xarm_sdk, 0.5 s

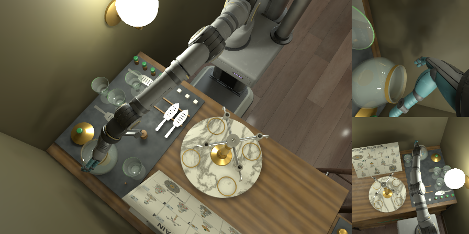R 751 -106 198, 21 -54 -82, 96 26 8, 81, tips 13 -27 94, 17 105 94, 3 105 95. Base. Camera 727 225 1044, -27 -21 -94, -61 79 0
arm.set_servo_cartesian([750.8, -105.5, 198.3, 174.5, 34.9, 102.0])
arm.set_gripper_position(850)
arm.move_thumb(12.9, -26.6, 93.5)
arm.move_index(17.5, 105.1, 93.6)
arm.move_middle(3.4, 105.4, 95.1)
base.move(0.0, 0.0, 0.0)

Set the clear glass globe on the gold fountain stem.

arm.set_servo_cartesian([754.6, -115.1, 163.6, 174.4, 34.9, 101.9])
arm.move_thumb(12.8, -26.9, 93.8)
arm.move_index(17.4, 105.6, 94.5)
arm.move_middle(3.4, 105.5, 95.4)
base.move(-0.1, 0.1, 0.0)
